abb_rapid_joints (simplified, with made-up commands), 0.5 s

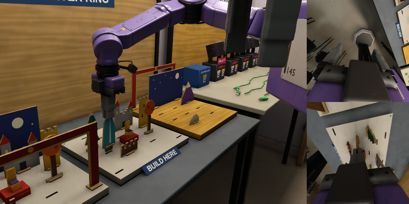R joints 108 35 55 81 86 82 149, 580 -225 977, 0 0 -100, 71 -70 0, 3. L joints 151 57 62 119 88 120 -164, 369 210 1241, 0 0 -100, 0 -100 0, 94. Torso joints 821. Base. Camera 522 531 1283, -10 -94 -33, -100 9 4
T_ROB_R: MoveAbsJ [107.8,35.5,54.9,81.2,85.7,81.7,148.9], v10, fine, tool0;
T_ROB_R: g_MoveTo 3.4;
T_ROB_L: MoveAbsJ [151.2,56.5,61.8,119.3,88.0,120.2,-164.0], v10, fine, tool0;
T_ROB_L: g_MoveTo 94.0;
Set_torso [821.1];
Set_base [0.0,0.0,0.0];

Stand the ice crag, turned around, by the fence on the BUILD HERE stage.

T_ROB_R: MoveAbsJ [107.1,35.5,54.9,81.0,85.6,81.1,149.2], v10, fine, tool0;
T_ROB_R: g_MoveTo 0.0;
